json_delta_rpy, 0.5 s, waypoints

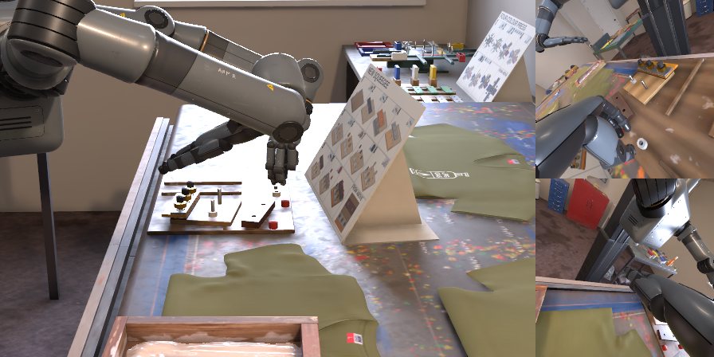R 321 -350 191, -2 4 -100, -51 86 5, 28, tips 58 103 74, 33 143 96, 6 153 101, -22 145 97. L 606 70 58, 0 0 -100, 66 75 0, 21, tips 17 -28 123, 25 -66 125, 6 -65 125, -13 -40 67. Base. Camera -84 -1615 657, 35 88 -32, 93 -37 0

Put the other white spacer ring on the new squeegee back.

{"right": {"position": {"x": 0.2, "y": 0.1, "z": -0.1}, "grip": 0.30, "thumb": {"thumb_x": 0.5, "thumb_y": -0.2, "thumb_z": 0.0}, "index": {"index_x": -0.1, "index_y": 0.1, "index_z": -0.1}, "middle": {"middle_x": 0.0, "middle_y": 1.0, "middle_z": -0.1}, "ring": {"ring_x": 0.1, "ring_y": 0.0, "ring_z": 0.1}}, "left": {"position": {"x": -4.8, "y": 12.3, "z": -32.7}, "thumb": {"thumb_x": 0.0, "thumb_y": -1.1, "thumb_z": 0.0}, "index": {"index_x": -0.1, "index_y": 1.0, "index_z": 0.0}, "middle": {"middle_x": 0.0, "middle_y": 1.5, "middle_z": 0.0}, "ring": {"ring_x": 0.0, "ring_y": 0.0, "ring_z": 0.1}}}
